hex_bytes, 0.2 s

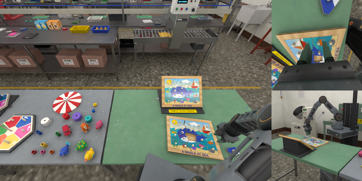R 509 691 248, -1 100 0, -7 0 -100, 34. Base. Camera 776, 0 74 68, 100 0 0

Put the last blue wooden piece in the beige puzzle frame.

9F58F080080281256CA2D800800800
